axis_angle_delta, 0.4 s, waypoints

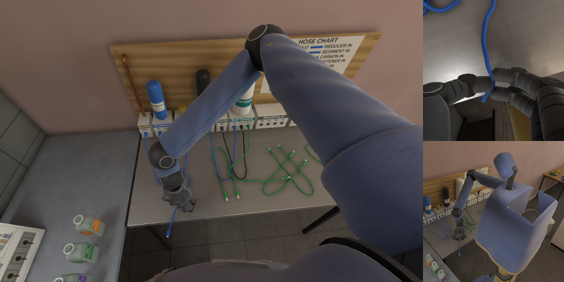R 458 72 47, 1 0 -100, -44 -90 -1, 0, tips 0 -12 157, 15 6 159, -15 5 159. Base. Head -9 51. Camera 133 -14 885, 62 -10 -78, -16 -99 0

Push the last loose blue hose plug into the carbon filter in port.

position: 3.7 -2.9 1.8; rotation: -0.01 0.01 -1.00 26.5; thumb: 0.0 1.7 -1.2; index: 0.0 -1.5 -0.9; middle: 0.0 -1.3 -0.9
base: 0.0 0.0 0.0
head: 0.1 0.0
